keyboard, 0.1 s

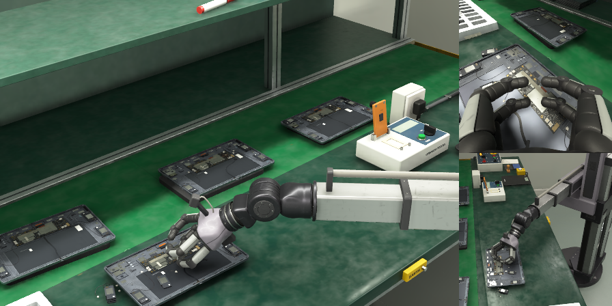R -145 943 1240, -82 57 8, 5 -7 100, 17, tips 18 -17 131, 18 16 130, -18 16 130, -18 -16 130. Camera 978, -1 49 87, 100 2 0

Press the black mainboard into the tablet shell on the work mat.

> a1 r1 w1 x1
